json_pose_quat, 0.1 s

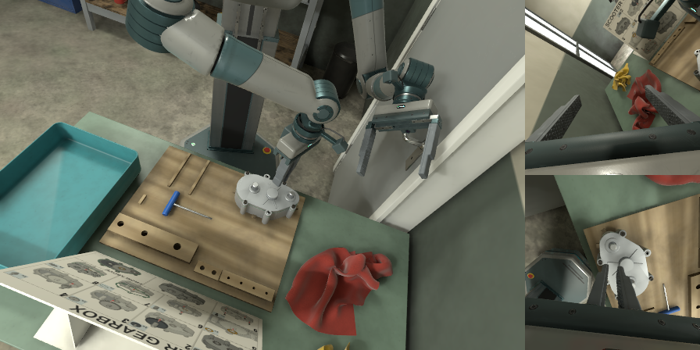R 566 85 102, 6 -10 -99, 70 -71 11, 17. L 643 289 268, 88 -32 -36, -48 -55 -68, 128. Base. Camera 1041 -102 757, -58 17 -79, 4 98 18
{"right": {"position": [0.566, 0.085, 0.102], "rotation": [0.058, 0.924, 0.377, 0.008], "gripper": 0.017}, "left": {"position": [0.643, 0.289, 0.268], "rotation": [0.132, -0.689, 0.454, -0.550], "gripper": 0.128}, "base": [0.000, 0.000, 0.000]}

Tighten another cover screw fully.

{"right": {"position": [0.554, 0.106, 0.095], "rotation": [0.066, 0.837, 0.543, 0.010]}, "left": {"rotation": [0.133, -0.689, 0.455, -0.549]}}
